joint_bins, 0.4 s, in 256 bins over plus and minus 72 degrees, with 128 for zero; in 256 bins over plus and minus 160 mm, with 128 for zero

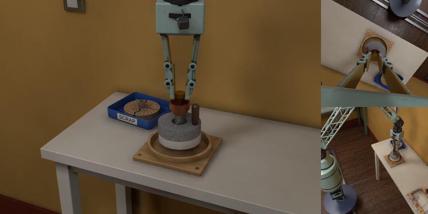R joints 9 39 101 0 39 -27, 800 -123 193, 0 0 -100, -31 95 0, 26. Torso joints 222. Camera -193 -515 661, 82 37 -44, 41 -91 -1

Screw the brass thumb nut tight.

128 128 128 128 128 191 0 128
